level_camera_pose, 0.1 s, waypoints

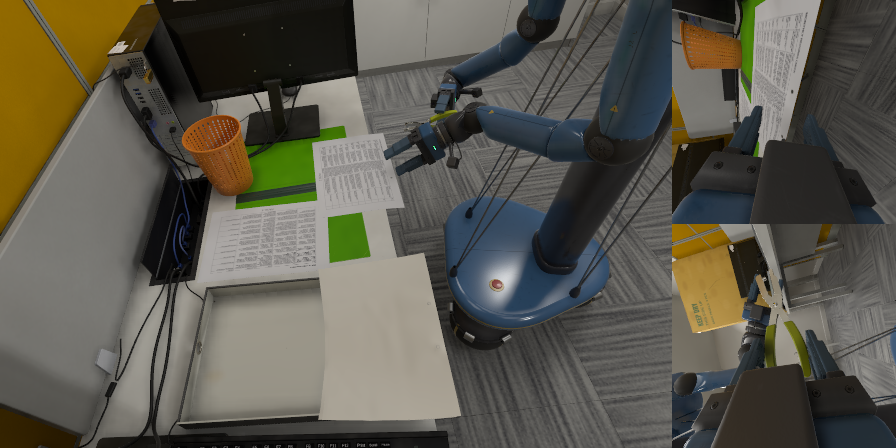R 233 701 964, -38 1 -93, 5 100 -1, 60. L 80 676 764, -89 46 -9, 45 89 4, 60. Base. Camera 1436, -9 76 64, 99 11 0
R558675491462501407505600499060 L520669441411546491545589504060 B500500500

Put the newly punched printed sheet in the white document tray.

R558675491462501407505600499059 L516670440411544491544590504060
